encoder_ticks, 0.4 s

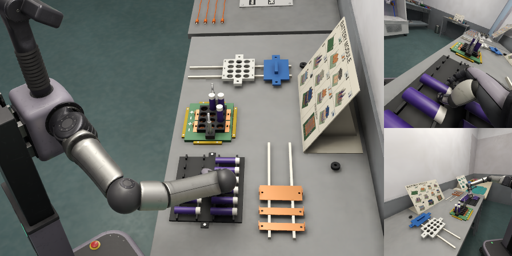R joints 106 95 55 91 -44 -74 -58, 334 -348 21, -38 32 -87, 64 77 0, 10, tips 13 24 104, 13 57 105, 5 37 62, -8 34 55. Torso joints 759. Base. Camera -195 -1310 1263, 36 65 -67, 82 -56 -9
3252,3126,2672,3083,1552,1201,1386,10,13,24,104,13,57,105,5,37,62,-8,34,55,759,0,0,2048

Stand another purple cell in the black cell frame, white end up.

3273,3176,2716,3144,1510,1169,1450,7,13,26,104,13,56,105,5,37,60,-8,34,53,759,0,0,2048
